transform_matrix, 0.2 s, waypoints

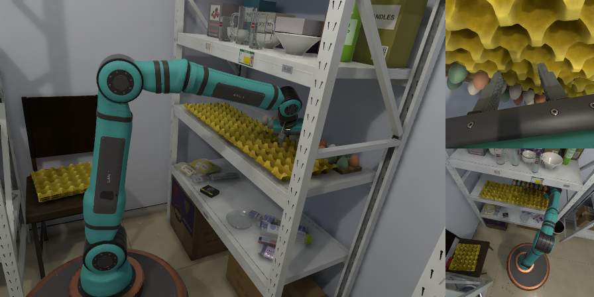R 196 -693 985, 36 -38 -85, 45 87 -20, 53. Base. Camera -827 -140 1410, 89 -24 -39, -22 -97 10
matrix: -0.818 0.446 0.364 0.196 0.308 0.873 -0.378 -0.693 -0.486 -0.197 -0.851 0.985; gripper: 0.053
base: 0.000 0.000 0.000

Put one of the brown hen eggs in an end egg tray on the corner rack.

matrix: -0.700 0.578 0.419 0.207 0.409 0.806 -0.427 -0.751 -0.585 -0.128 -0.801 0.989
